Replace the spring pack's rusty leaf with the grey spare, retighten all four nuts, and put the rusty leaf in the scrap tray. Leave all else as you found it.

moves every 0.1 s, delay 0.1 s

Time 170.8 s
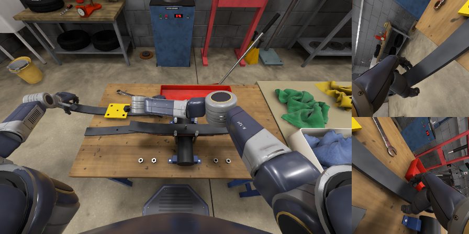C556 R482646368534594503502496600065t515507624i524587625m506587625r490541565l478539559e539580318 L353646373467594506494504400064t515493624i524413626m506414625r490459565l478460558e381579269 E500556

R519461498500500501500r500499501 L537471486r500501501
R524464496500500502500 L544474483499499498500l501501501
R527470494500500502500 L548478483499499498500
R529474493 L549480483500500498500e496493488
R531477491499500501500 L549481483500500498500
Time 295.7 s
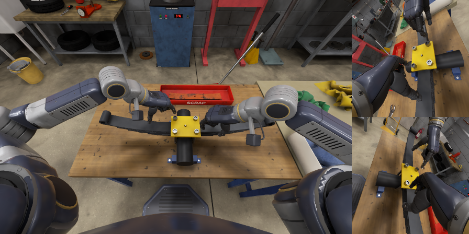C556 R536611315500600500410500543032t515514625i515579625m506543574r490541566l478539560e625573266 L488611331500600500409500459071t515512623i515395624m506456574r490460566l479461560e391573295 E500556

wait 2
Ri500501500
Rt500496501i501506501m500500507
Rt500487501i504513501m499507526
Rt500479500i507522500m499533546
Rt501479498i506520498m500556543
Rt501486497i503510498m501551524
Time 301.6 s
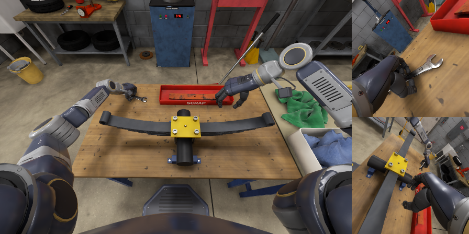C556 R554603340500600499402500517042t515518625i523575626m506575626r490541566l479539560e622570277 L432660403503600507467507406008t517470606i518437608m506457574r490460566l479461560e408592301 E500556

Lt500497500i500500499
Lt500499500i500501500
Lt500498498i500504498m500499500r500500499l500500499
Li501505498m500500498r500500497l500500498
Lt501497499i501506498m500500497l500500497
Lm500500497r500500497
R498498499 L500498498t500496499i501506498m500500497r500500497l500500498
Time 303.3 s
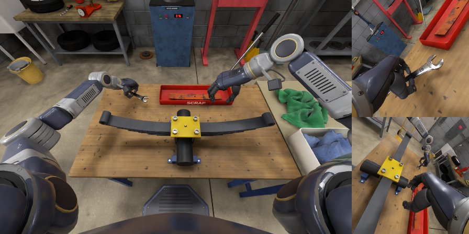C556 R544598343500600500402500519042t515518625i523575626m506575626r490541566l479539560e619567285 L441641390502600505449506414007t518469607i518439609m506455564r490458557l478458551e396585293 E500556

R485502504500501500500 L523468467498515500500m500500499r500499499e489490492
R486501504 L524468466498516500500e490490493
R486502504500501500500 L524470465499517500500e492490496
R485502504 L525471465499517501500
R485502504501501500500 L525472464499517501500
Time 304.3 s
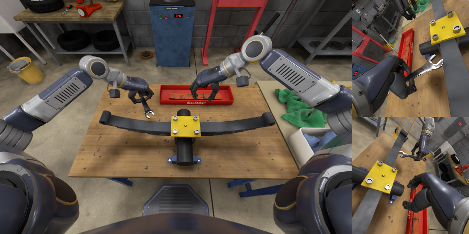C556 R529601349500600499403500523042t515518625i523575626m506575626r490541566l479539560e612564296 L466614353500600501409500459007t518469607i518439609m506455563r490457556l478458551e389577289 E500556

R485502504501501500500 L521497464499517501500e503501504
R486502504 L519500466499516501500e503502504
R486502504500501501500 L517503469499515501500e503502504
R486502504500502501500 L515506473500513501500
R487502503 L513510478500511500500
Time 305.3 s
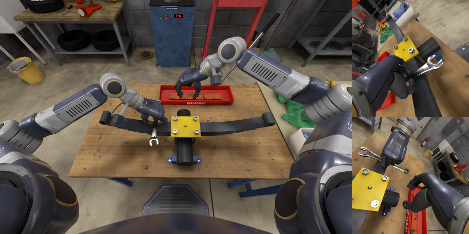C556 R513604354500600499404500526042t515518625i523575626m506575626r490541566l479539560e602564306 L480623328498600500400498501007t518469607i518439609m506455563r490457556l478458551e391582290 E500556

hold
L500500499
hold
R500499499
hold
R499500499 L500501499t500493497i501509496
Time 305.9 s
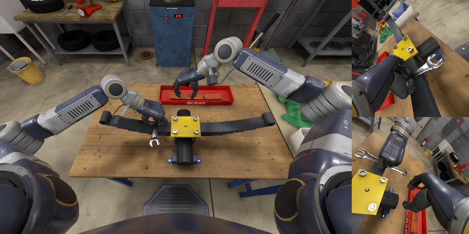C556 R512604355500600500404500526042t515518625i523575626m506575626r490541566l479539560e601564307 L480624328498600500400498501007t518469607i518439609m506455563r490457556l478458551e391582290 E500556

R491503499 Lt500497499i500503499
R481506500500500502500 Lt500501500i500499500
R474508500500500503500e484504511 Lt500502500i500498500
R471509500501501502500e483504511 Lt500504502i500496500
R470509500501501502500e482504511 Lt500505501i500495500
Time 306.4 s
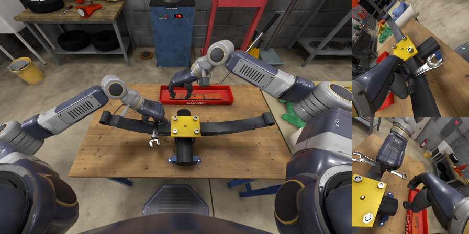C556 R503607355497600500404498526042t515518625i523575626m506575626r490541566l479539560e595566311 L480624328498600500400498501008t517470606i518438609m506455563r490457556l478458551e392582290 E500556

R469510500500500503500e480506511 Lt499510500i499491499m500501505r500501504l500500502
R470510500500500503500e479509510 Lt499511500i499494499m500500506l501502505
R470509500500500503500e479508509 Lt499510500i499496499m500500506r500503504l500501503
R473508500501500503500e480507508 L500498499m500500506r500501505l501502505
R477507500501500503500e484505506 L500497499m500501505r500501505l500501504
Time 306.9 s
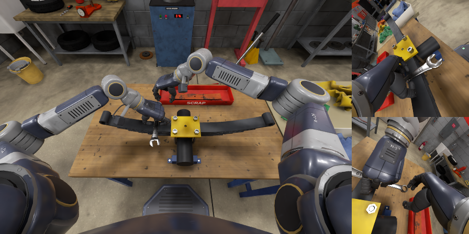C556 R486613356492600500404493527042t515518625i523575626m506575626r490541566l479539560e583569317 L480624328497600500400497501022t516480606i517429608m506456569r490459561l478459555e392582290 E500556

R486504499 L500497499500500500500m500501504
R495501499 Lt501496500r500500502
Lt501495500r500500501l501500501
Lt500495500r500500501
Lt500497500
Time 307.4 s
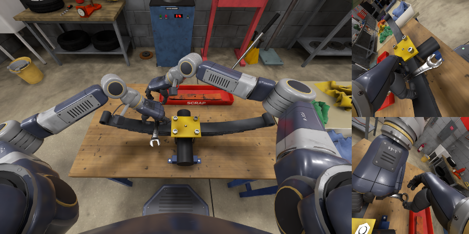C556 R480614356490600500404491527042t515518625i523575626m506575626r490541566l479539560e581570318 L480623328497600500400497501021t517479606i517429608m506457574r490460565l479461559e392582290 E500556

hold
hold
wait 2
R502500499 L501500499
hold
hold
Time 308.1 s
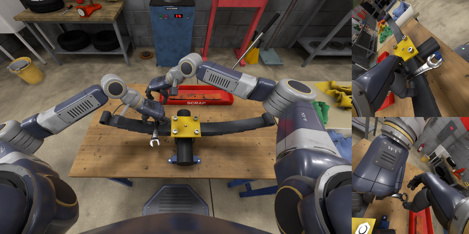C556 R481614356490600500404491527042t515518625i523575626m506575626r490541566l479539560e581570318 L480623328497600500400497501019t517477607i517429608m506457574r490460566l479461559e392582290 E500556

hold
R502509498 L502500499
R503518498
R502517499 L502499499
R501511500
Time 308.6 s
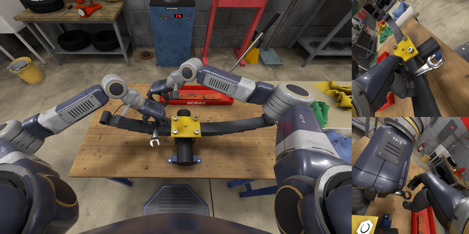C556 R481620356490600500404491527042t515518625i523575626m506575626r490541566l479539560e582574317 L481623328497600500400497501019t517477607i517429608m506457574r490460566l479461559e392582290 E500556

R500505499
R500501498
hold
hold
Rt500504500i500495500m500495500
Rt500505500i500494500m500494500
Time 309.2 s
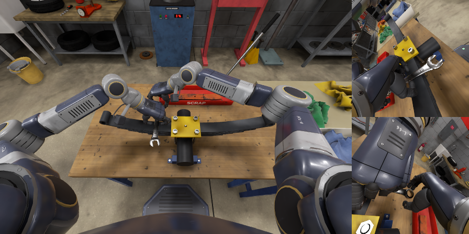C556 R481622356490600500404491527042t515518625i523575626m506575626r490541566l479539560e582575316 L481623328497600500400497501019t517477607i517429608m506457574r490460566l479461559e392582290 E500556

Rt500505500i500494500m500494500
Rt500505500i500494500m500494500
Rt500505500i500494500m500494500
Rt500505500i500494500m500494500
Rt500506500i500494500m500494500
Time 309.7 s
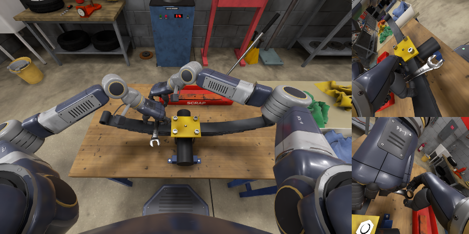C556 R481622356490600500404491527027t515525625i523566626m506566626r490541566l479539560e581575316 L481623328497600500400497501019t517477607i517429608m506457574r490460566l479461559e392582290 E500556

Rt500502499i500498499m500498499
Rt500511497i500495498m500495497r500500499l500501499
Rt501519494i499492497m499492496r500500497l500500497
Rt502525492i498489496m499489495
Ri498488496r500500497l501500497
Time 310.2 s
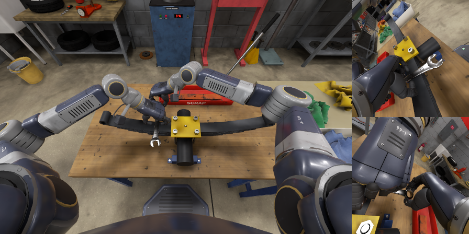C556 R481622356490600500404491527021t515528624i524563625m506563625r490541565l479539558e581575316 L481623328497600500400497501019t517477607i517429608m506457574r490460566l479461559e392582290 E500556

R501499500i498487496r500500497l501501497
R500499505r500500497 L500499504
R499500509r500500497l500500498 L500499509500500499500
R499500513m500491497r500500497l500500498 L500499512e503497506
R500499513 L500500511
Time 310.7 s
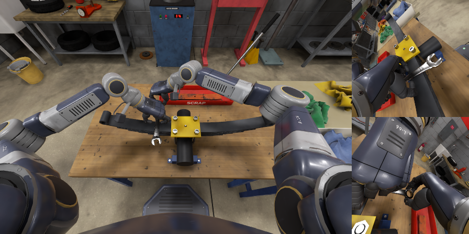C556 R481622359490600500404491527019t515529624i524563625m506562625r490541560l479540554e579575317 L481623331498600500400498501019t517477607i517429608m506457574r490460566l479461559e393581292 E500556

R500499509r500501497l500501498 L500503508
R500499506 L499507505500500499500
L499510502
L499511500
Rr499501499l500501499 L500507499
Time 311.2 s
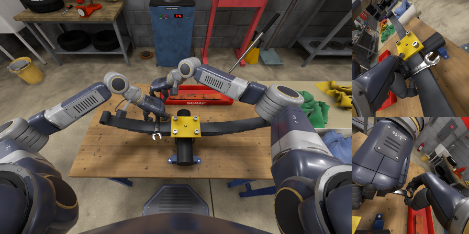C556 R481622363490600500404491527019t515529624i524563625m506562625r490541557l479541552e577575318 L480626335499600500400499501019t517477607i517429608m506457574r490460566l479461559e394584292 E500556

hold
hold
Rt503519494i498489496m500493497r500501499 Lt501497500i501505500
Rt503517495i498490497m500494498
Rt503516496m500495498 Lt500497500i500505500
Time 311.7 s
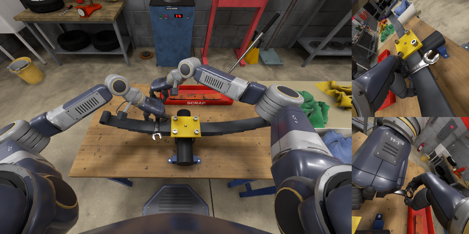C556 R481622363490600500404491527020t515528624i524563625m506562625r490543556l478542551e577575318 L480627335499600500400499501015t518475607i517433608m506457573r490460566l479461559e394584292 E500556

Rt503515496i498491497 Lt500497500i501505500
Rt502514496 Li501505500
Rt502513496m501496498 Lt500497500i501505500
Lt500497500i500505500
Rt502513497i498492498 Lt500497500i500506500
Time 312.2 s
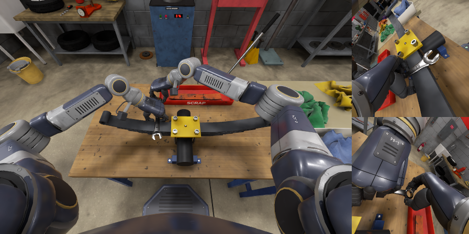C556 R481622363490600500404491527020t515528624i524563625m506562625r490543556l478541551e577575318 L480627335499600500400499501007t517470607i518439608m506457573r490460566l479461559e394584292 E500556

Rm500496499 Lt500497500i500506500
Rt502512497 Lt500497500i501506499
Lt500496500i501506499
Lt500496500i501506499
Lt500496500
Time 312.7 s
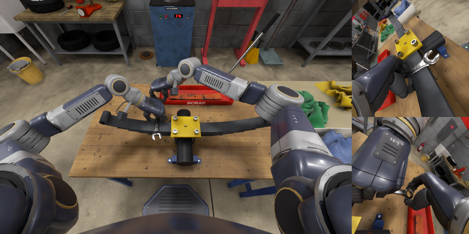C556 R481622363490600500404491527021t515528624i524564626m506563625r490543556l478541551e577575318 L480627335499600500400499501000t517466607i519445609m506457572r490460566l479461559e394584292 E500556

hold
Lt500497500
Lt500497500
Lt500496499
Lt500500499
Lt501498498i501504497r500500499
Lt501496497i501507496m500499499r500500497l500500498
Lt501494496i502508495m500500497
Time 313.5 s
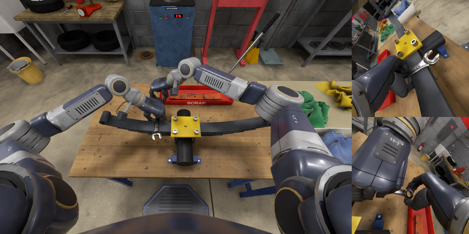C556 R481622363490600500404491527021t515528624i523564626m506563625r490543556l478541551e577575318 L480627335499600500400499501000t518461606i519448608m506457571r490460565l479461559e394584292 E500556

Li501507496m500500497r500500497l500500497
R501496499e500496501 L500496499t501494497m500500497r500500497
R501490498e500492502 L500490497t500494497m500500497l501499498
R502484499e501491502 L502484499501500500500t501495498i501504497m500500497r500500497l501499498
R505480501501501500500e502490502 L505481501m500500497l500499498
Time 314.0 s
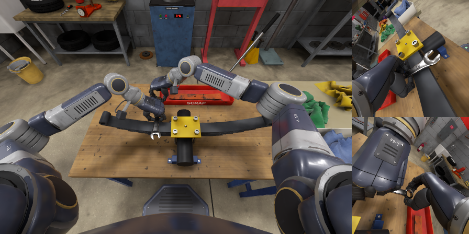C556 R481618363490600500404491527021t516528624i523564626m506562625r490543556l478541551e578572318 L480624335499600501400499501000t517461606i519450608m506456566r490460561l479460555e394582292 E500556

R514478504504502499500e511489498 L513481505503502500500m500500497r500499497l500500498
R527477509508504499500e521488494 L524484510507504499500t501494498i501505497m500499498l500500498
R536478511510505498500e528487490 L531486514510505498500t501494497i501505496r500499498l500499498
R540478512510505498500e529486488 L534487516511506498500t501494497m500499499r500499498l500499498
R537479511510505498500 L533488516511506498500
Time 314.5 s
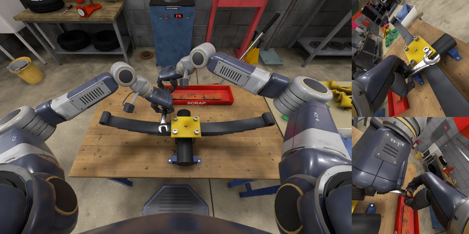C556 R493607368493599513406489531021t516528624i523564626m506562625r490543556l478541551e587567316 L491617341501599512400501507000t518460606i519450607m506456563r490459558l479459552e398579299 E500556

R533482510510505498500 L529490514510505498500t501494497r499499499
R523486506507504499500 L521493509508503498500r499499499e514496512
R511493502 L510495504e506498505
R502498500 Lr500499499e501499501
L499499499
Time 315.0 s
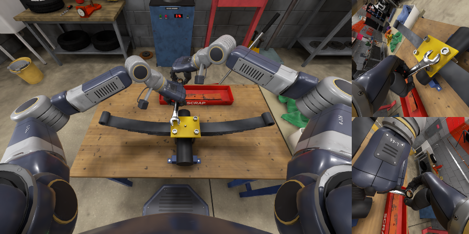C556 R506600373496597525408487536021t516528624i523564626m506562625r490543556l478541551e597562310 L502613347505597524401502514000t518460606i519450607m506455563r490458556l478459551e406576307 E500556

hold
R500499499
hold
R500502499501501500500 L499503499501501500500
R499508499502502500500 L498510499501502500500
R499512497502502500500 L498513498501502500500
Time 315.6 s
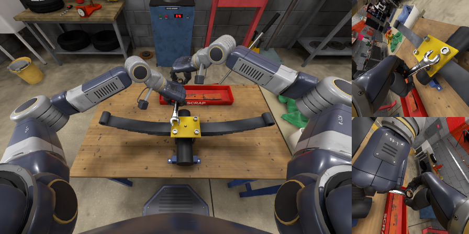C556 R506601373496596526408487537021t516528624i523564626m506562625r490543556l478541551e597563310 L502614347505597525401502515000t518460606i519450607m506455563r490457556l478459551e406578307 E500556

R500511494 L498511495
R500507493 L499506493
R500503492 L500502492
R501501493 L501501493
R503500496 L503500496
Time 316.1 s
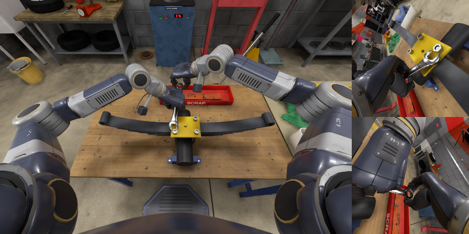C556 R506606370497596527408486538021t516528624i523564626m506562625r490543556l478541551e599565308 L501619345506596526401502516000t518460606i519450607m506455563r490457556l478459551e405580305 E500556

R507500497500502500500 L506499498500502500500
R513499496500506500500e508496494 L508499498500506500500
R516499495500508500500e511493492 L509499497500509500500
R516499494500509500500 L509499496500509500500
R515500493500509500500i499491497m500497499 L508499495500509500500e507498506
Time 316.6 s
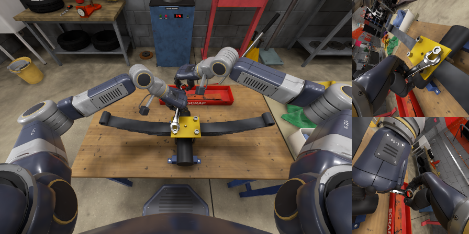C556 R511606369499596528412486545021t516528624i523564626m506562625r490543556l478541551e603564305 L505619344508597525403502524000t518460606i519450607m506455563r490457556l478459551e408581307 E500556

R514500493500509500500 L507499495500509500500
R511500493500508500500 L505499495500507500500
R505500495500505500500t500510498i498492498m500498500 L502499496500505500500
R501500495t500508498i499493498m500499499 L499500496
R499500494 L498500494
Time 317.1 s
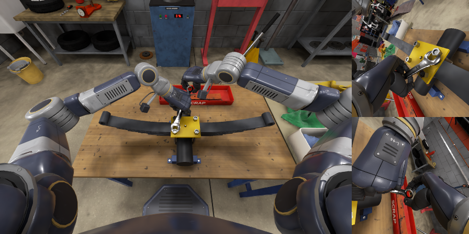C556 R518606366502596527419486557021t516528624i524564626m506562626r490543556l478541551e607563301 L508619342511597524407502538000t518460606i519450607m506455563r490457556l478459551e411580309 E500556

R498500494 L498500494
hold
hold
hold
hold
L499499499
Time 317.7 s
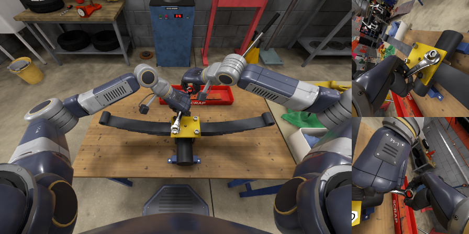C556 R517606364503596527419486557021t516527624i524564626m506563625r490543556l478541551e607563301 L508619341511597523407502538000t518460606i519450607m506455563r490457556l478459551e410581309 E500556

R499499499 L498499499
hold
hold
hold
R499500496 L499499497
R501501493500501500500 L500500494501502500500
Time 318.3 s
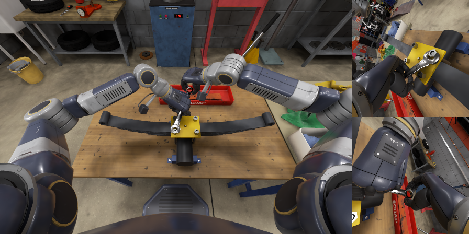C556 R517606364503596527419486557021t516527624i524564626m506563625r490543556l478541551e607563301 L507619340511597523407502538000t518460606i519450607m506455563r490457556l478459551e410581308 E500556

R510500490500508500500 L505500493501508500500
R520500488500514500500 L510499493500514500500
R525500485500517500500e511499487 L512499493499516500500
R525500484500517500500t501510498m500497500 L512499493500517500500e516497510
R522499482500517499500t501512497i498492497m500497499 L510499492500517500500e517496510
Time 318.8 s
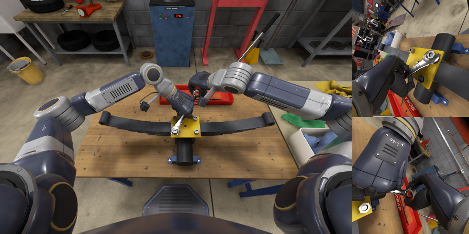C556 R526606358508596526433486573021t515527624i524564626m506563625r490543556l478541551e612564296 L512619338516597521417501556000t518460606i519450607m506455563r490457556l478459551e415581311 E500556

R521499481500517499500 L509499491500517500500e517497509
R520499480500517500500 L509499491500517500500e519498509
R518499479500517500500 L509499491500517500500e519496509
R517500478499517499500 L508499490500517500500
R515500478499516499500 L507499489500516500500
